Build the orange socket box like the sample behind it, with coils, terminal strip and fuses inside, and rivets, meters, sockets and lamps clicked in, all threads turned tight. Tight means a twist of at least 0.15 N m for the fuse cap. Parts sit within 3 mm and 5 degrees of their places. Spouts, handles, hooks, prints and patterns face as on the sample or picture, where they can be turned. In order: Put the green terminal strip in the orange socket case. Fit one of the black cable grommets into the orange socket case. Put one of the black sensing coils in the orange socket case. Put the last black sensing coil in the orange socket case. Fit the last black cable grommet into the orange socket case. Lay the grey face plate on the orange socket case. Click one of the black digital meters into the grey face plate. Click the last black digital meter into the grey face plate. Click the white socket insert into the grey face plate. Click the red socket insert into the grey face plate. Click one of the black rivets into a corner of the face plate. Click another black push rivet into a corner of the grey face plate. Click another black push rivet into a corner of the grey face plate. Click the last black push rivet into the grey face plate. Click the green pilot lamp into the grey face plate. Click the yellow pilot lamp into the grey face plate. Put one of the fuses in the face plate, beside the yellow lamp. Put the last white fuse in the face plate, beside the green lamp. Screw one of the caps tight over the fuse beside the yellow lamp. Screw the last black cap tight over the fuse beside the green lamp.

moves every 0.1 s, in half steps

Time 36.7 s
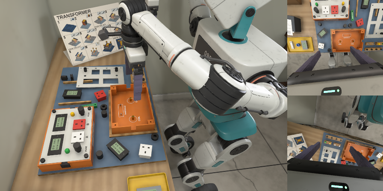C546 R509622475500600500528500404128e559566532 L496624378500600500472500596128e542572323

B501500559
L500500498 B501500565
B501500569
R500500498 B501500573
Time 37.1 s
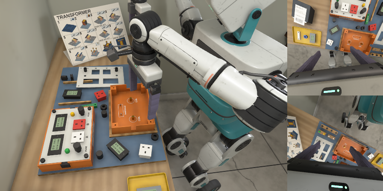C546 R498622454500600500547500412128e536566521 L505624357500600500453500588128e561572313

B501500577
B501500578
R500500500 B501500578
B501500577
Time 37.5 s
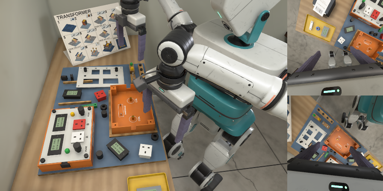C546 R490622428500600500567500426128e511566502 L521624336500600500433500574128e586572307

B501500574
B501500570
B501500566
B500500561
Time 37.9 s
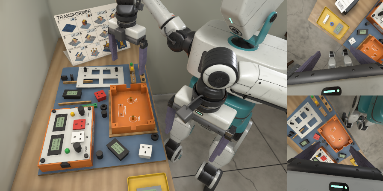C546 R490622404500600500581500442128e494566480 L540624320500600500419500558128e609572306

B500500554
R500500502 B501500545
B501500536
B500500528
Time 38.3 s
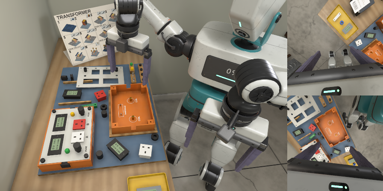C546 R492622389500600500588500453128e485566464 L552624313500600500412500547128e625572308

R500500502 L500500502 B500500519
B500500509
L496500502
hold
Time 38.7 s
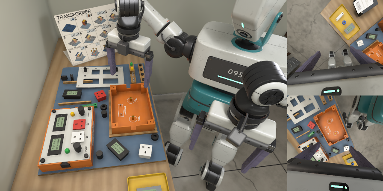C546 R492622387500600500589500455128e483566460 L554624312500600500411500545128e628572309

L500500500
hold
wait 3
R496500502500502500500
R488500503498506500500
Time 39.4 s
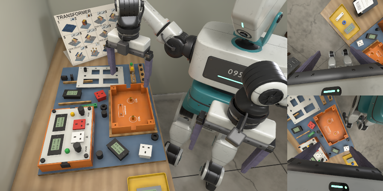C546 R492622387500600500589500455128e483567460 L555624312500600500411500545128e628572309

R478500504496508502500e501508512
R467500508496512502500e505508518
R459500513496518502500e502516522
R451502516494522502500e502522526
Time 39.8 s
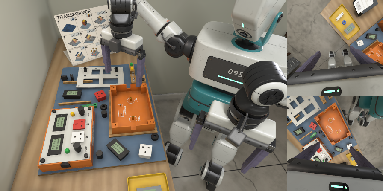C546 R485622389499600497584499446128e483570464 L555624312500600500411500545128e628572309

R444504520494524502500e502524528
R440508524494526502500e502528528
R438514527494526502500e500534528
R435520531496528500500e498538526
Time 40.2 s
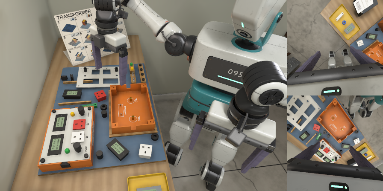C546 R472624394498600492572496431128e483577471 L555624312500600500411500545128e628572309

R437526533496528498500e496544524
R439532534498528498500e496544522
R441536534500526498500e495544518
R446542530500524498500e491546511
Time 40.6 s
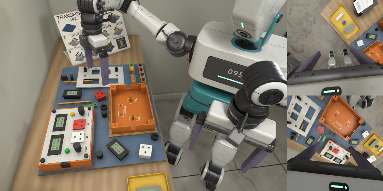C546 R458631401498599490556492417128e482587476 L555624312500600500411500545128e628572309

R450546526502524498500e490544505
R456548525504522496500e488546501
R462546521506518496500e486540495
R467544516506516498500e488536495
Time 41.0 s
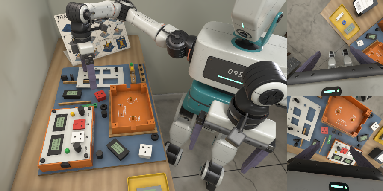C546 R448641406500600492541492409128e479597476 L554624312500600500411500545128e628572309

R471542514506514498500e488534493
R473538510506512500500e489530491
R477534508508510501500e489524489
R482528505506508500500e491520491
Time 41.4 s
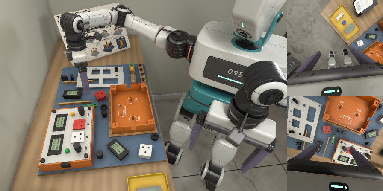C546 R442650409500600496532496405128e477603474 L554624312500600500411500545128e628572309

R486522505506506500500e493514491
R490516503e494508494
R492510503504502500500e496506496
R496504502
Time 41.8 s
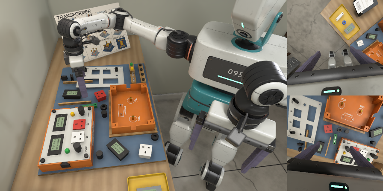C546 R439654409500600500529500404128e476606473 L555624312500600500411500545128e628572309

hold
hold
hold
R500522500500500500460
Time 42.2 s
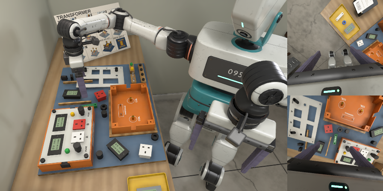C546 R439654409500600500529500404128e475606473 L555624312500600500411500545128e628572309

R500546500500500500460
R500564500500500500460
R498572500
R498570500500502502460
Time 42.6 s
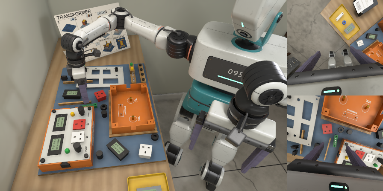C546 R439669409500600501529500404088e477605474 L554624312500600500411500545128e628572309

R500562500500502502460
R502556500498500500460
R500548500498500500460
R498528502500500500474
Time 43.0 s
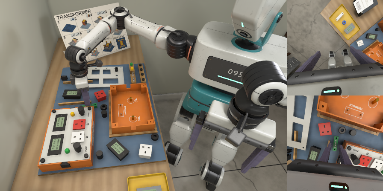C546 R439681409500600500528500404026e477604474 L554624312500600500411500545128e628572309

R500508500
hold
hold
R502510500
